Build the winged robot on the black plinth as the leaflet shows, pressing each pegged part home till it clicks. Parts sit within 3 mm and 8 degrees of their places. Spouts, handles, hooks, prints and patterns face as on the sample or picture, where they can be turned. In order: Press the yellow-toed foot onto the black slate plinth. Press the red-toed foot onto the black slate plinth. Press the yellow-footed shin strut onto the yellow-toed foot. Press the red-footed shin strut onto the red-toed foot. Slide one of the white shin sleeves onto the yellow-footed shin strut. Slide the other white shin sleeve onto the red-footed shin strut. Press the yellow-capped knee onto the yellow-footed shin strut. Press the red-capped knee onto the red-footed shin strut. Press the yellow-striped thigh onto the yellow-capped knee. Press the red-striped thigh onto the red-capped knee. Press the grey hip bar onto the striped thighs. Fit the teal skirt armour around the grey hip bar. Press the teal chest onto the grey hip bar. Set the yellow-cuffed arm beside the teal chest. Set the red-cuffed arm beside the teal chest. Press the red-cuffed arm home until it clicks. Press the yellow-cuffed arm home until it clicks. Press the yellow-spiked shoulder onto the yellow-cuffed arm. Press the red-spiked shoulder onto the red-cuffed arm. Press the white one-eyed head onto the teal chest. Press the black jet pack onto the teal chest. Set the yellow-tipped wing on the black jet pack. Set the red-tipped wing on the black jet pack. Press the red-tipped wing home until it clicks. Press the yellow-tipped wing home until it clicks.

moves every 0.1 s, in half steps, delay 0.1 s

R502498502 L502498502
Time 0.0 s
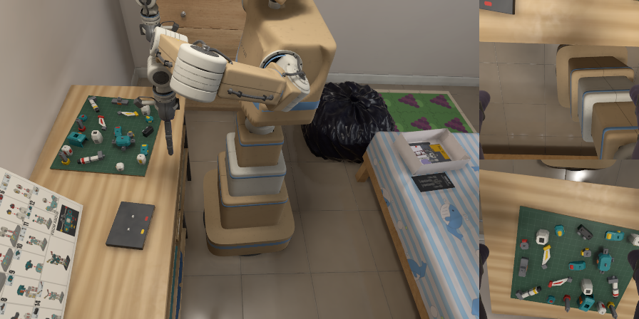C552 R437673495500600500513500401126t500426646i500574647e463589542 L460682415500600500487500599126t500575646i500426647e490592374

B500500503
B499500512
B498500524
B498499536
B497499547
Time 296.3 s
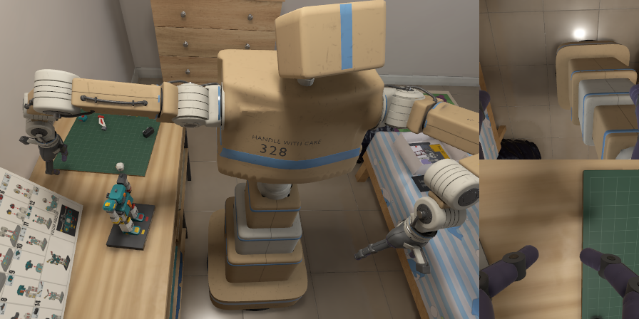C552 R359727411483598509514494599038t500473646i500527646e410619383 L611689325500600500400500493126t500575646i500426647e657611349

R480548520491520507500
R491528509496510504500
R498508502498504502500
hold
hold
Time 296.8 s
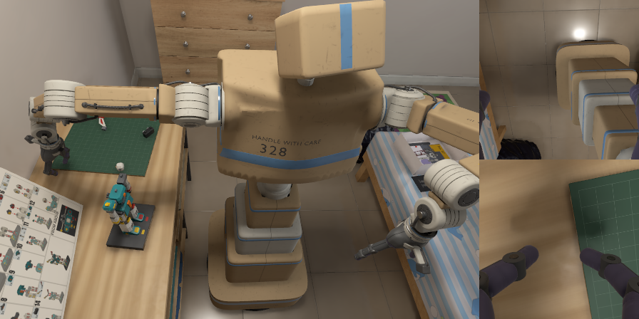C552 R355735415481598506527500596038t500473646i500527646e408631391 L611689325500600500400500493126t500575646i500426647e657611349

hold
hold
B497500500
B489500500
B477500500
B465501500
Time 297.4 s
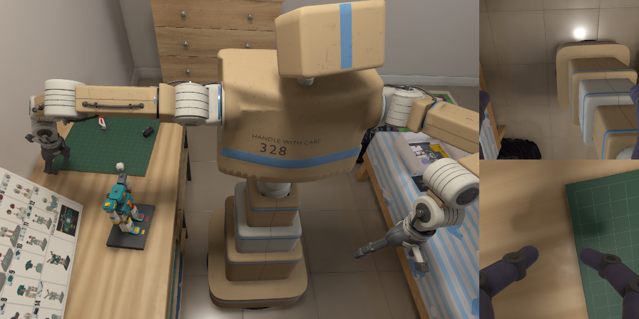C552 R355735417480598506527500596038t500473646i500527646e408631392 L610690327500600500400500493126t500575646i500426647e657611350

R501498508 B454501500
B446501500
B438501500
B435501500
B433501500
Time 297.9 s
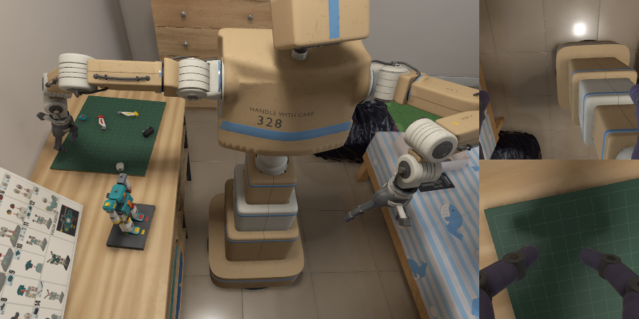C552 R353736445480598506527500596038t500473646i500527646e406632418 L609689356500600500400500493126t500575646i500426647e656611375

B435501499
B437501499
B443501500
B451500500
B462500500
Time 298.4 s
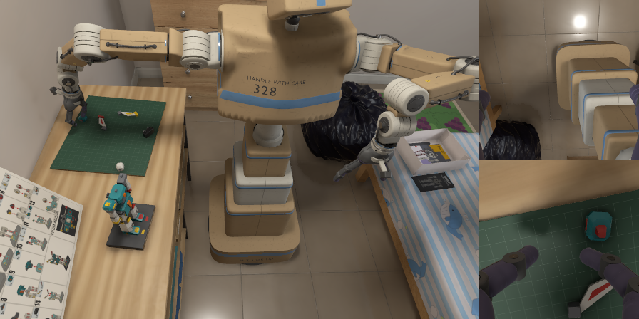C552 R352736478481598505527500596038t500473646i500527646e405631451 L607689388500600500400500493126t500575646i500426647e654611409

B473500500
B485501500
hold
hold
hold
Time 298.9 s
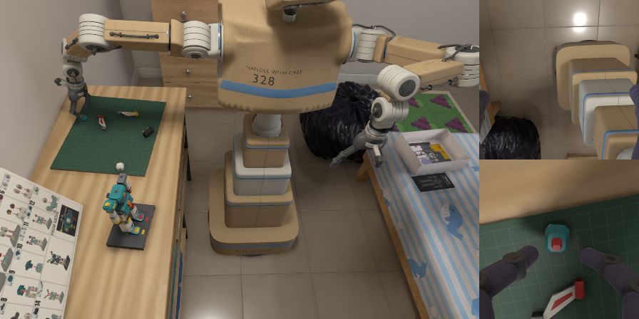C552 R351735488480598505527500596038t500473646i500527646e404631464 L607689398500600500400500493126t500575646i500426647e653611421

hold
hold
hold
hold
hold
